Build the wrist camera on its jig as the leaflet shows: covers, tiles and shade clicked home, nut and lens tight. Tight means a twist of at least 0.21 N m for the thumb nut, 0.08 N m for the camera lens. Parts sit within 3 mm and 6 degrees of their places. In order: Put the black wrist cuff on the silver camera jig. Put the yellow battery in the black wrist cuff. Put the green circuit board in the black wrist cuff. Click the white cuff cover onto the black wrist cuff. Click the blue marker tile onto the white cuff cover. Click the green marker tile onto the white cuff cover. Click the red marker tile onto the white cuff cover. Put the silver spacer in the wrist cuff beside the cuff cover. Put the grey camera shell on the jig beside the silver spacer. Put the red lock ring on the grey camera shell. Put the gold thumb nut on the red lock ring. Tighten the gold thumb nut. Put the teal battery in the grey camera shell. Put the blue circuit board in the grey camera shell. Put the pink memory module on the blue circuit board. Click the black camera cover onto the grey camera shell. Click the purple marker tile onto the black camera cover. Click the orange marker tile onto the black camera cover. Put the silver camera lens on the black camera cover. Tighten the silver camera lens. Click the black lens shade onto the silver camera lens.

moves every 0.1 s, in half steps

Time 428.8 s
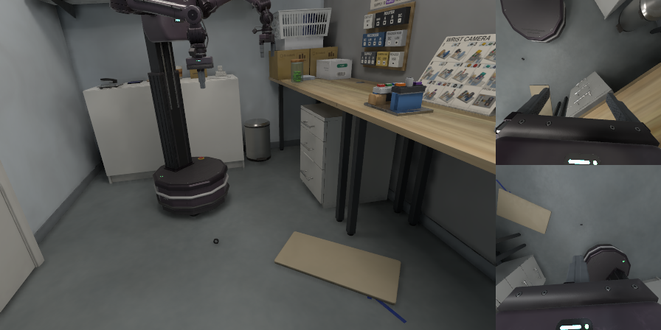C523 R444541576500600500400500505000e376449573 L529518727500600500560500580110e488415780

B483507474
B488505481
B492504488
B496502494
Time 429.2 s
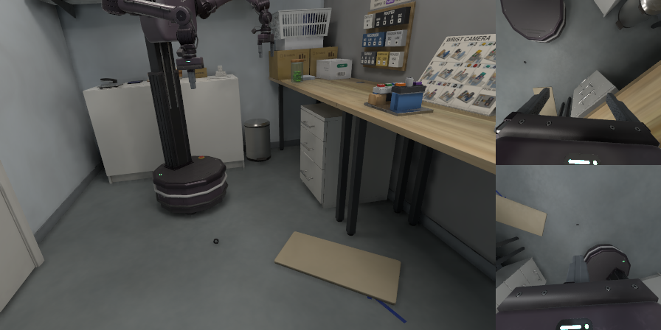C523 R434541578500600501401500510000e365449579 L528518724500600500564500577110e490415779

hold
hold
hold
hold
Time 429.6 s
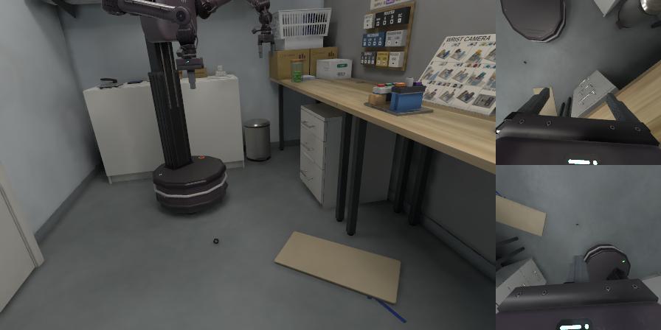C523 R434542578500600501401500510000e364449579 L528518724500600500564500577110e489415779

hold
hold
hold
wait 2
R498504501 L497502502
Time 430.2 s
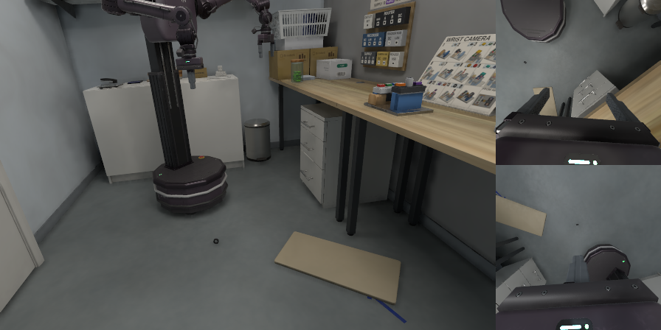C523 R434541578500600501401500510000e364449579 L528518724500600500564500577110e489415780

R498510501e506512501 L497510502e503510493
R496518501e504522499 L496518501e503518493
R497522499e503528501 L497522499e503524493
R498528501e506530501 L498526501e503528493
